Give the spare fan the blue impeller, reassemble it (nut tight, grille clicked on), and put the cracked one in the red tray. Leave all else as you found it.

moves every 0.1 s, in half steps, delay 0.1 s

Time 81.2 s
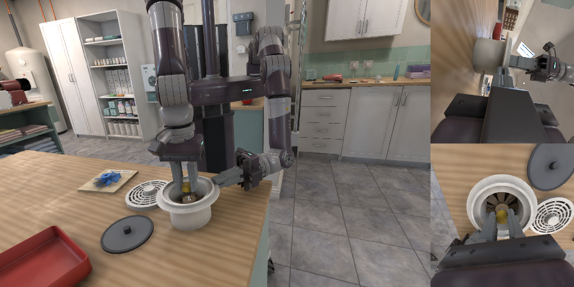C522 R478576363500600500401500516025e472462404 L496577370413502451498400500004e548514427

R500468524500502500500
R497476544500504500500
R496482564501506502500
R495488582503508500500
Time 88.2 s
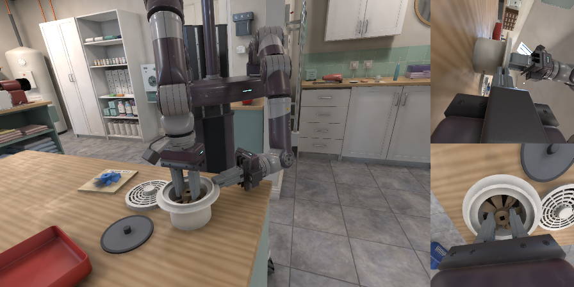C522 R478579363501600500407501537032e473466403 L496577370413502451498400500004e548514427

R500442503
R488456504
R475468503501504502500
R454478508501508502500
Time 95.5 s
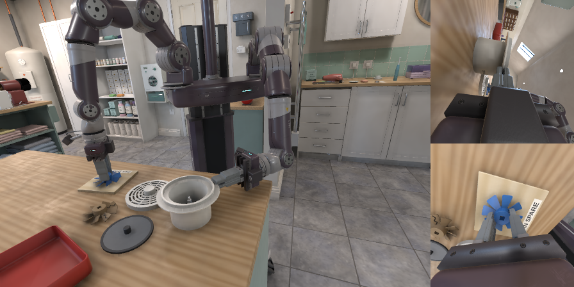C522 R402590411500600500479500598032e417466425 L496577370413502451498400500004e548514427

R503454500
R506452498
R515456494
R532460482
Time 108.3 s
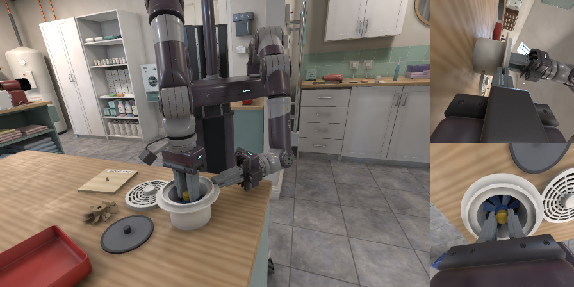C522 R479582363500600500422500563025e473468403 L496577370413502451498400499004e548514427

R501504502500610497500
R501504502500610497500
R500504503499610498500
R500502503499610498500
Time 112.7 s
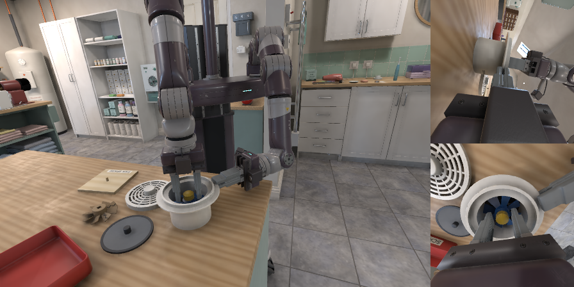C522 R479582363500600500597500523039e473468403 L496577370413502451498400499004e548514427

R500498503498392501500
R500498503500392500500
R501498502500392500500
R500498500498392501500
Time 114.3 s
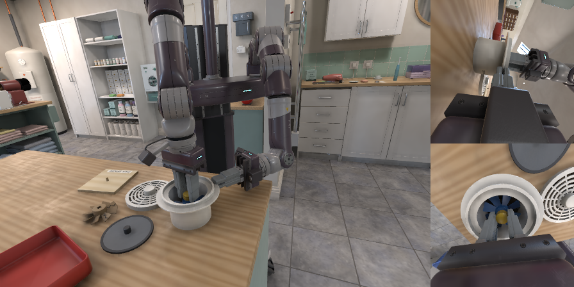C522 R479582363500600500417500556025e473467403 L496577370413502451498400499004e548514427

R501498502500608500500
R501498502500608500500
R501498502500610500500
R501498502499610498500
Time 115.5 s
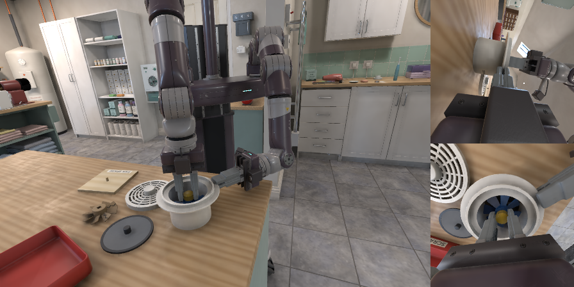C522 R479582363499600500600501496025e473467403 L496577370413502451498400499004e548514427

R501498502499608498500
R501498502499608498500
R501498502499610498500
R501498502499610498500
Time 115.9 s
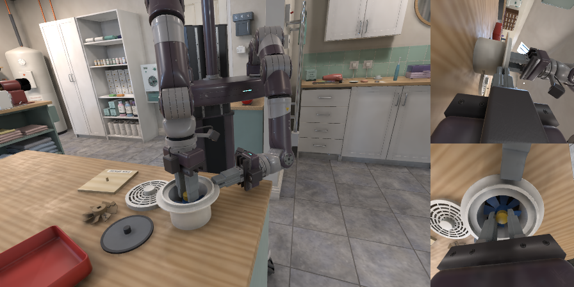C522 R479582363499600500565501424025e473468402 L496577370413502451498400499004e548514427

R501498502499608498500
R501498502499608498500
R501498502499608498500
R501498502499610498500
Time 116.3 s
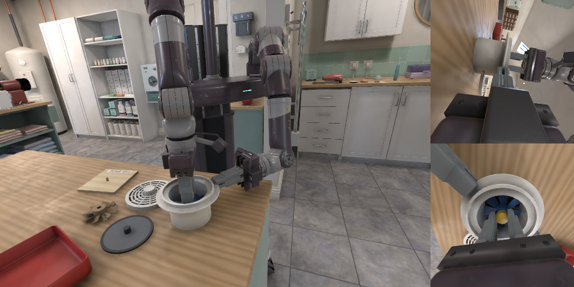C522 R479582363499600501488501401025e473468402 L496577370413502451498400499004e548514427

R501498502499610498500
R501498502497600500500
R501498502498562501500
R501498502500522500500
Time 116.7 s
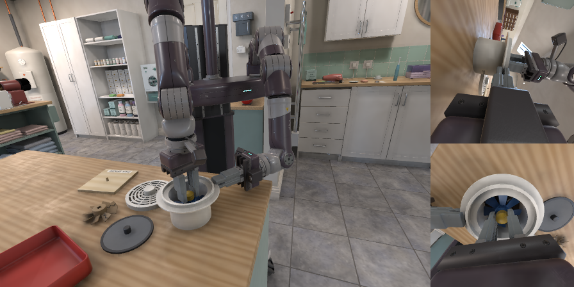C522 R479582363500600501425500434025e473468402 L496577370413502451498400499004e548514427

hold
hold
R501498502500496500514
R501498502500486500500
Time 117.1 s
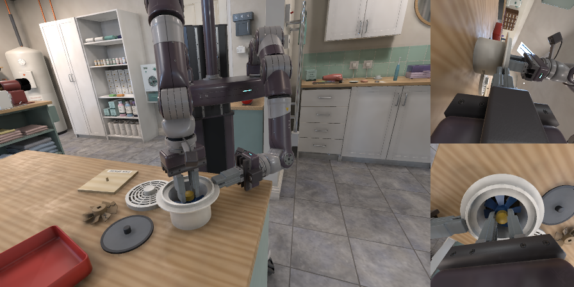C522 R479582363500600501414500448025e473468402 L496577370413502451498400499004e548514427

R501498502498450501500
R500498503498412501500
R500498503500396500500
R501498502500394500500
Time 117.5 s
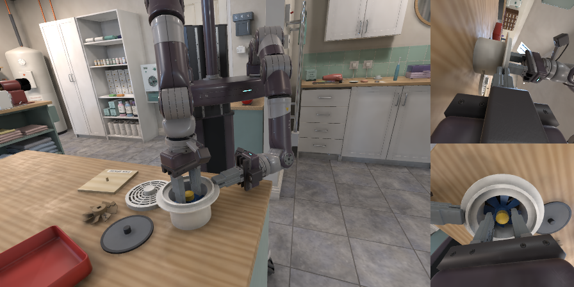C522 R479582363500600500439500421039e473467403 L496577370413502451498400499004e548514427

R501498502500392500500
R501498502500392500500
R501498502500394500500
R501498502498392501500
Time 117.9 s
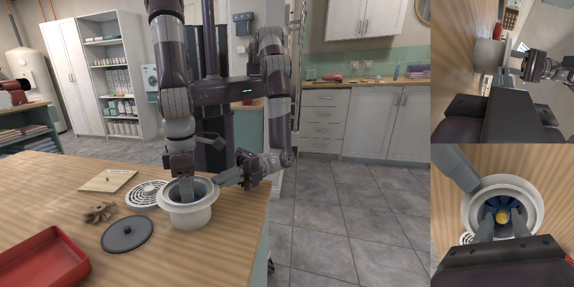C522 R479582363500600500516500401039e473467402 L496577370413502451498400499004e548514427

R501498502498392501500
R500498503500392500500
R500498503500392500500
R501498502498394501500
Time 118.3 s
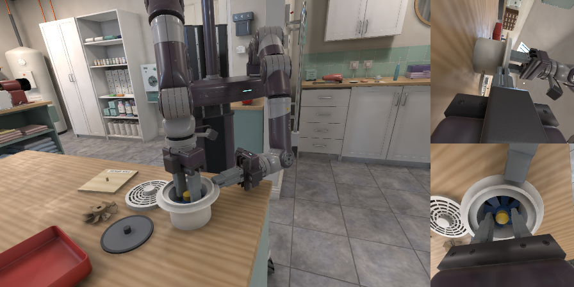C522 R479582363500600500583500445039e473467403 L496577370413502451498400499004e548514427

R501498502500394503500
R501498502501392502500
R501498502500392500500
R500498500498392501500
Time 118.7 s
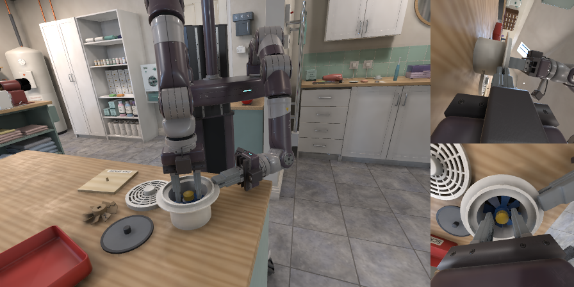C522 R479582363500600500597500523039e473467403 L496577370413502451498400499004e548514427

R500498503498392501500
R501498502500392500500
R501498502500394500500
R501498502498394501500
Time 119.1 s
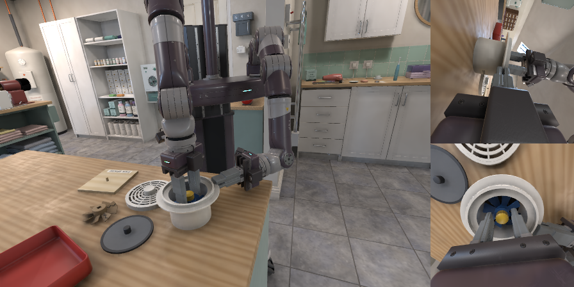C522 R479582363501600500549500587039e473467403 L496577370413502451498400499004e548514427

R500498503498392501500
R500498503500392503500
R501498502500392503500
R501498502500392500500
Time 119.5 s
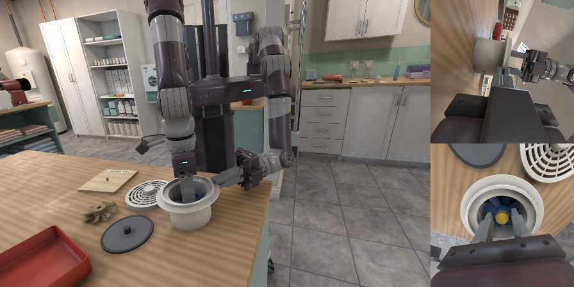C522 R478582363500600500470500595039e473467403 L496577370413502451498400499004e548514427

R501498502500392500500
R501500502500400500461
R501500502500436500500
R501498502500482500500
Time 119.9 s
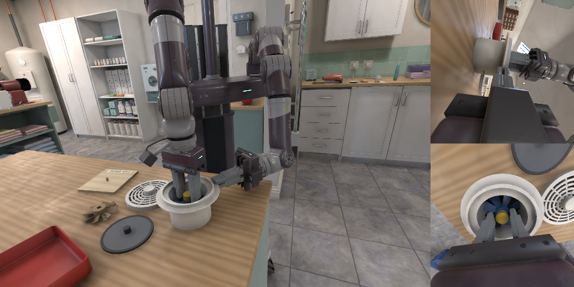C522 R479582363500600501410500545026e473468402 L496577370413502451498400499004e548514427

R501498502500540500500
R501498502500586500500
R501498502500606500500
R501498502500608500500
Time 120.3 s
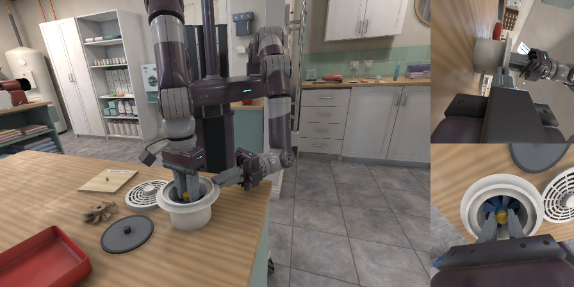C522 R479582363500600500417500555025e473468402 L496577370413502451498400499004e548514427

R501498502500608500500
R500498503499608498500
R500498503499610498500
R500498503500610500500
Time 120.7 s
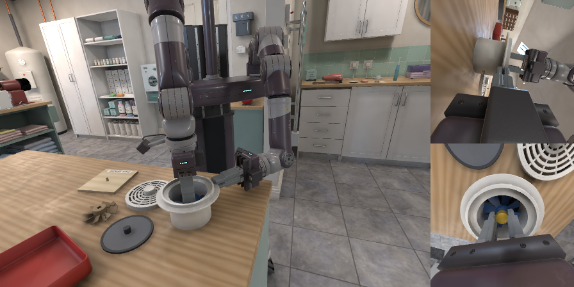C522 R479582363500600500494500600025e473468402 L496577370413502451498400499004e548514427

R501498502500608500500
R501498502500608500500
R501498502500608500500
R501498502499608498500
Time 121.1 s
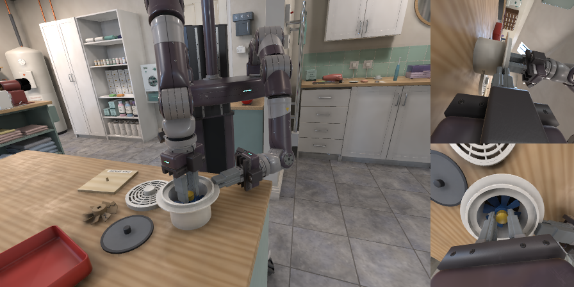C522 R479582363500600500570500571025e473468402 L496577370413502451498400499004e548514427

R500498503499610498500
R500498503499610498500
R501498502500608497500
R501498502500608497500
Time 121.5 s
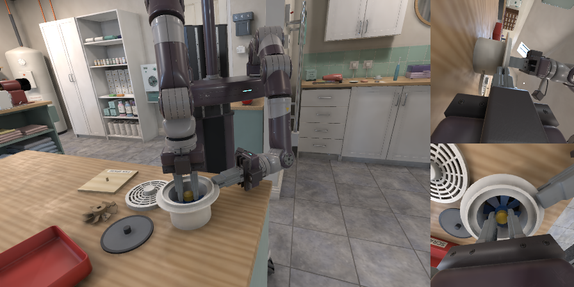C522 R479582363499600500600501496025e473467402 L496577370413502451498400499004e548514427

R501498502499610498500
R501498502499610498500
R501498502499608498500
R501498502499608498500
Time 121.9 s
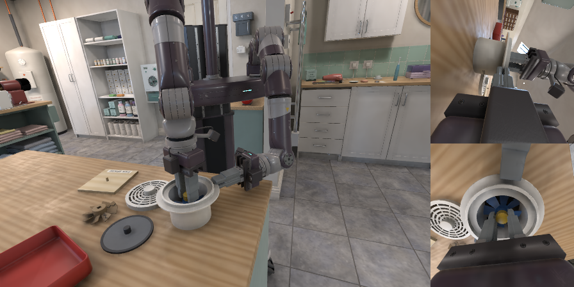C522 R478582363499600500565501424025e473468402 L496577370413502451498400499004e548514427

R501498502499608498500
R501498502499608498500
R501498502499610498500
R501498502497610500500
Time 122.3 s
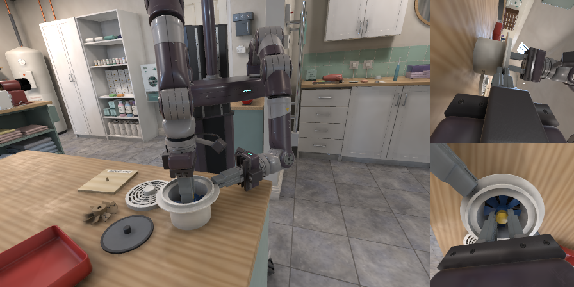C522 R478582363499600501498501400025e473468402 L496577370413502451498400499004e548514427

R501498502497608500500
R501498502499600498500
R501498502500562500500
R501498502500522500500
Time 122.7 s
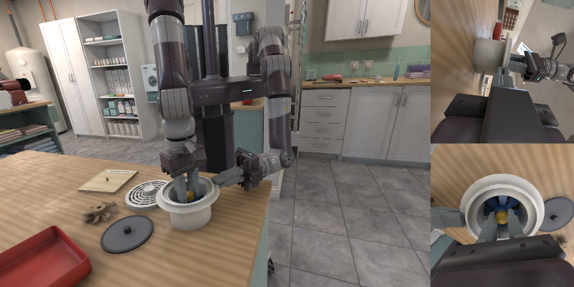C522 R479582363500600501420500440025e473468402 L496577370413502451498400499004e548514427

hold
hold
R501498502500496500514
R501498502500486500500
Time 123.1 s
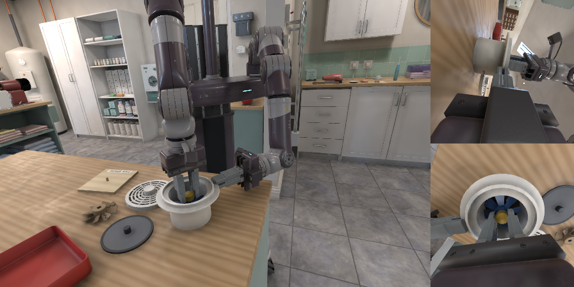C522 R479582363500600501414500448025e473468402 L496577370413502451498400499004e548514427

R501498502500450500500
R501498502498414501500
R501498502498396501500
R500498503500392500500
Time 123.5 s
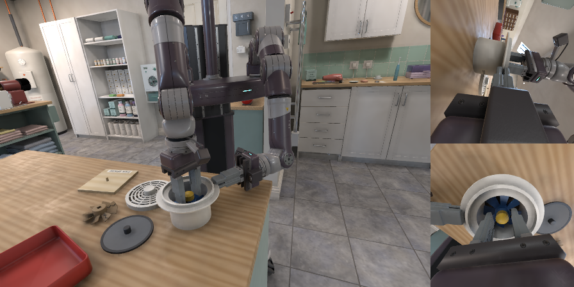C522 R479582363500600500438500421039e473468402 L496577370413502451498400499004e548514427

R500498503500392500500
R501498502500392500500
R501498502500392500500
R501498502500394500500
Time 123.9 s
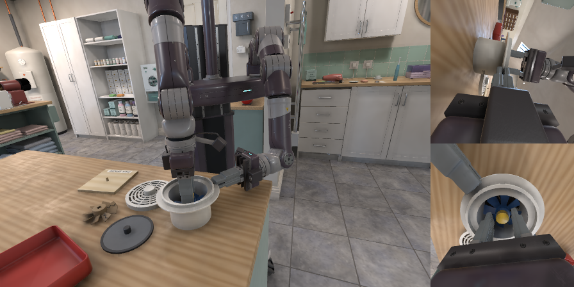C522 R479582363500600500516500401039e473468402 L496577370413502451498400499004e548514427

R501498502498394501500
R501498502498392501500
R500498503501392502500
R500498503501392502500
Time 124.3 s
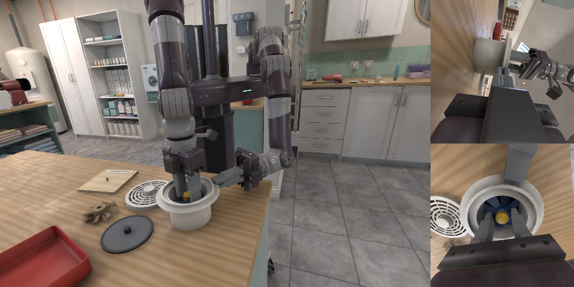C522 R479582363500600500583500444039e473467402 L496577370413502451498400499004e548514427

R501498502500392500500
R501498502500392500500
R501498502498392501500
R501498502498394501500
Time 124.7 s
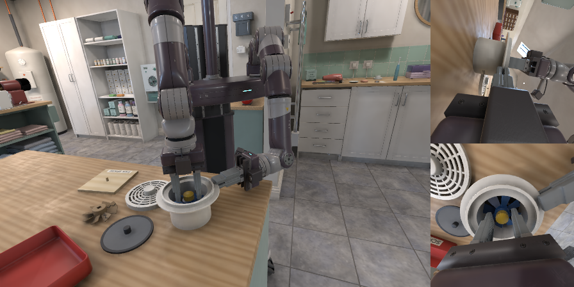C522 R479582363500600500597500523039e473468402 L496577370413502451498400499004e548514427

R501498502500394500500
R501498502500392500500
R500498503498392501500
R500498503498392501500
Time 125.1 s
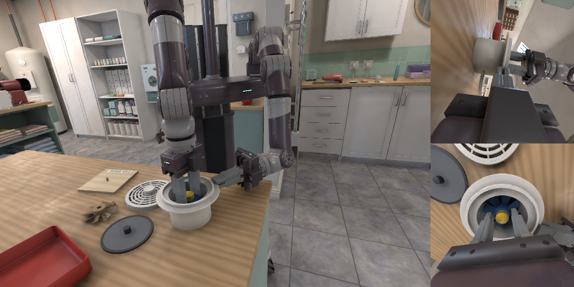C522 R479582363501600500549499587039e473468402 L496577370413502451498400499004e548514427

R501498502498392501500
R501498502498392501500
R501498502500392503500
R501498502501394502500
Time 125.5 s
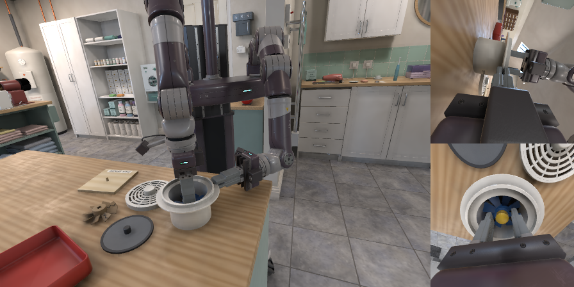C522 R479582363500600500480500598039e473467402 L496577370413502451498400499004e548514427

R501498502500394500500
R501498502500400500460
R500498503500434500500
R501498502500480500500
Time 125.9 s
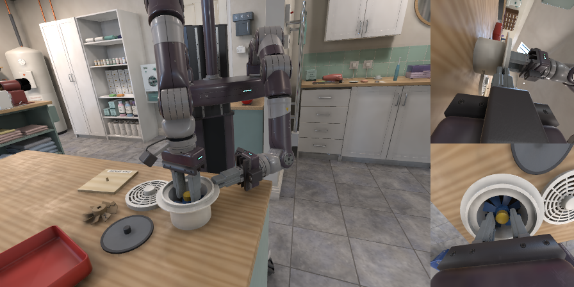C522 R479582363500600501411500545026e473468402 L496577370413502451498400499004e548514427

R501498502500540500500
R501500502499588498500
R501500502500606500500
R501498502500608500500
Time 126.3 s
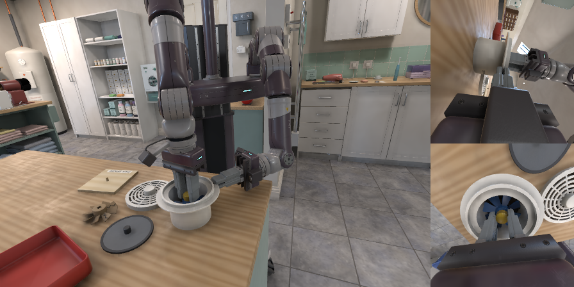C522 R479582363500600500423500564025e473468402 L496577370413502451498400499004e548514427

R501500502499608498500
R501500502499608498500
R501500502499610498500
R501500502499610498500
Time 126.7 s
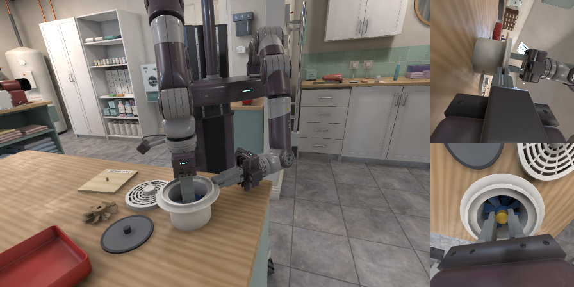C522 R479582363500600500494500600025e473468402 L496577370413502451498400499004e548514427

R500500503499608498500
R500498503499608498500
R500500503500608500500
R501500502500610500500
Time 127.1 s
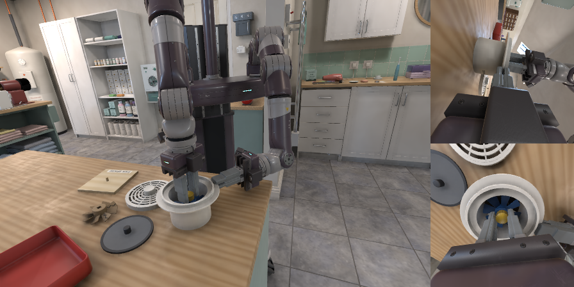C522 R479582363500600500562500578025e473468402 L496577370413502451498400499004e548514427

R501500502500610500500
R501500502500608500500
R501500502500608497500
R501500502500608497500
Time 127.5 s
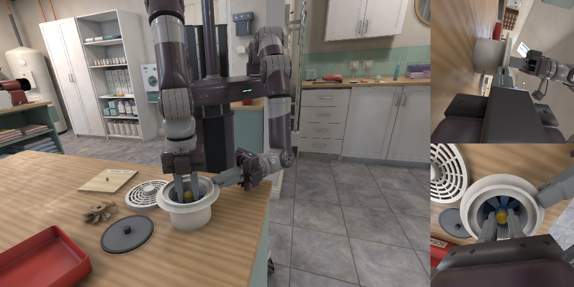C522 R479583363499600500600501507025e473468402 L496577370413502451498400499004e548514427

R501500502499608498500
R501500502499610498500
R501500502499610498500
R501500502499608498500
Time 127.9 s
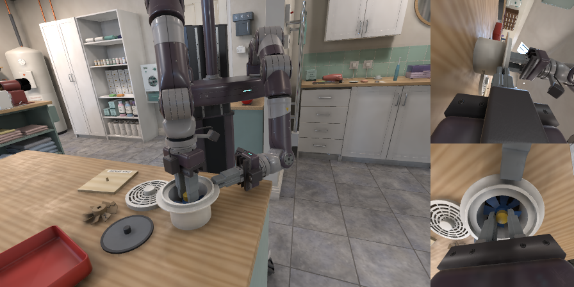C522 R478583363499600500565501424025e473468402 L496577370413502451498400499004e548514427

R501500502499608498500
R501498502499608498500
R501500502499608498500
R501500502499610498500
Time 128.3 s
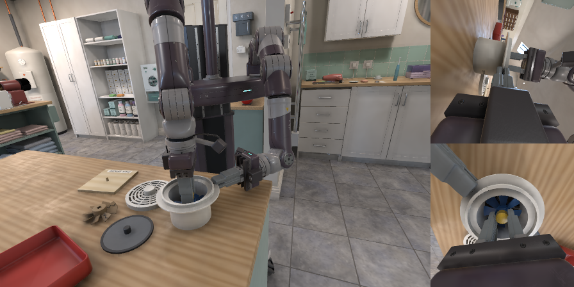C522 R478583363499600501488501401025e473468402 L496577370413502451498400499004e548514427

R501500502497610500500
R501500502497600500500
R501500502497562500500
R501498502498522501500
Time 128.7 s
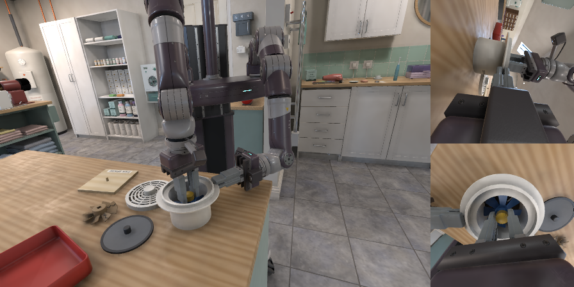C522 R478583363500600501420500440025e473468402 L496577370413502451498400499004e548514427

hold
hold
R501500502500496500514
R501500502500486500500
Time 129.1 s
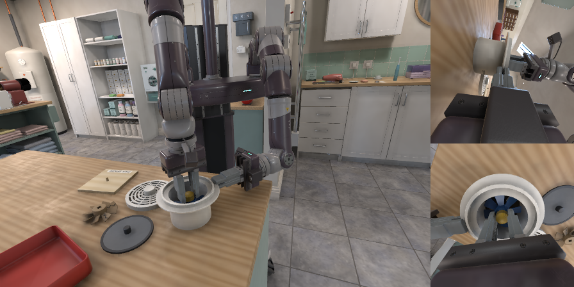C522 R479583363500600500414500448025e473468402 L496577370413502451498400499004e548514427

R501498502498450501500
R501498502498412501500
R501498502498396501500
R501498502500394500500
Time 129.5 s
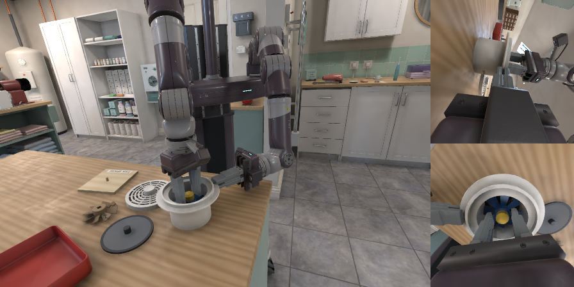C522 R479583363500600500439500421039e473468402 L496577370413502451498400499004e548514427

R501498502500392500500
R498498501500392500500
R500498503500394500500
R501498502498394501500
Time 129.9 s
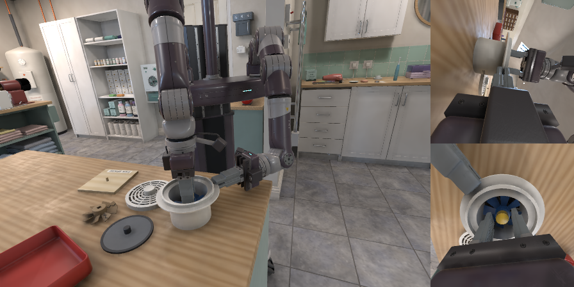C522 R478583363500600500516500401039e473468402 L496577370413502451498400499004e548514427

R501498502498392501500
R501498502500392500500
R501498502501392502500
R501498502500392503500
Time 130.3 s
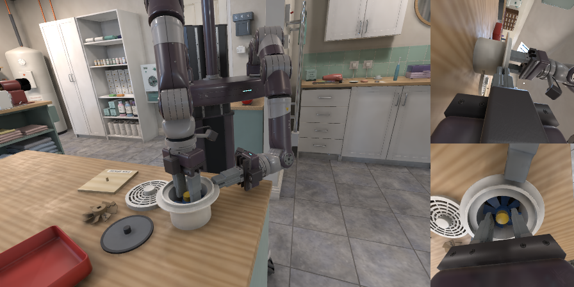C522 R479583363500600500583500444039e473468402 L496577370413502451498400499004e548514427

R501498502498392501500
R500498503500392500500
R500498503500394500500
R501498502500394500500
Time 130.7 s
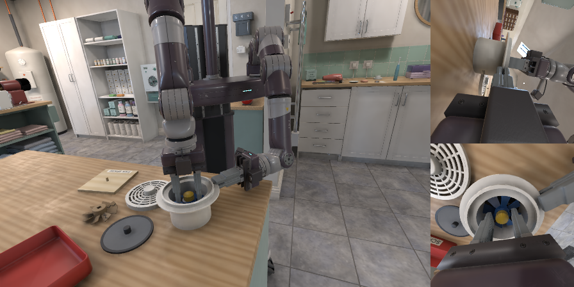C522 R479583363500600500597500523039e473468402 L496577370413502451498400499004e548514427

R501498502498392501500
R501498502498392501500
R501498502500392503500
R501498502500392503500
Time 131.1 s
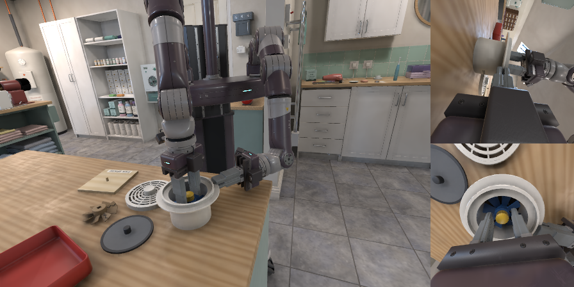C522 R479583363500600500558500581039e473468402 L496577370413502451498400499004e548514427

R501498502500392500500
R500498503500394500500
R500498503498394501500
R501498502498392501500
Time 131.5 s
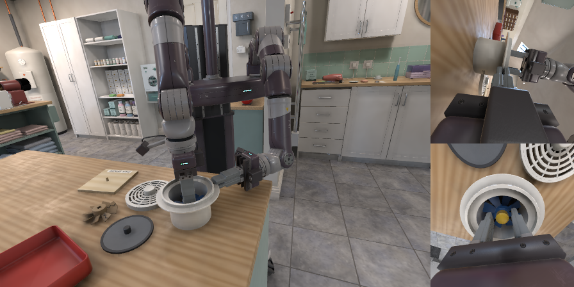C522 R479583363500600500470500595039e473468402 L496577370413502451498400499004e548514427

R501498502500392500500
R501498502500400500460
R501498502498436501500
R501498502498480501500
